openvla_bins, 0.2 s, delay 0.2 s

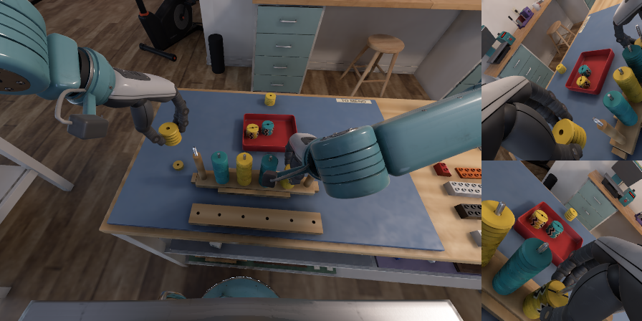R 118 23 447, 1 56 83, 8 -83 56, 32, tips 15 23 124, 24 70 126, 6 70 125. L -134 -54 367, 0 56 83, -57 68 -46, 28, tips 15 -26 124, 24 -68 125, 6 -69 125. Base. Head 0 56. Camera 473, 0 -56 -83

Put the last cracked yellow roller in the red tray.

128 128 128 128 128 128 40 129 139 126 128 122 127 128 122 127 128 128 128 128 128 128 35 128 128 128 128 128 128 128 128 128 128 128 128 128 128
